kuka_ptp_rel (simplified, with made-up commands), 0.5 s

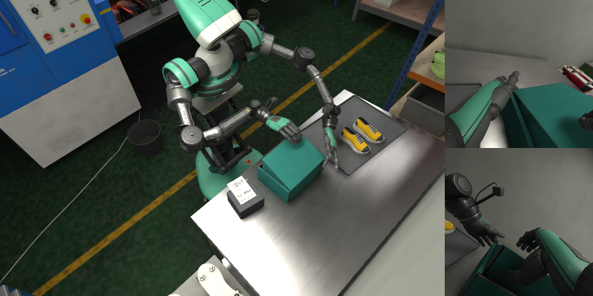R joints 79 32 -93 120 -10 -84 93, 533 -1 1052, 71 4 -71, 71 3 71, 54, tips 15 11 124, 21 81 125, 4 80 125, -12 81 122, -28 82 109. L joints 73 36 -77 69 115 -35 23, 630 37 982, -17 -81 -56, -99 14 9, 11, tips 55 -104 74, 21 -107 124, 4 -153 102, -18 -145 98, -40 -123 85. Torso joints 296. Base. Camera 989 -685 2065, -50 34 -79, 66 75 -10

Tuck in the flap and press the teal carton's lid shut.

R: PTP_REL {A1 2.14, A2 0.27, A3 8.15, A4 -0.96, A5 27.63, A6 -0.21, A7 -9.98}
R: GRIP(52.3)
L: PTP_REL {A1 0.01, A2 0.09, A3 -0.05, A4 0.18, A5 -0.06, A6 0.09, A7 0.11}
L: GRIP(10.2)
L: SET_index({index_x 0.2, index_y 3.1, index_z 0.9})
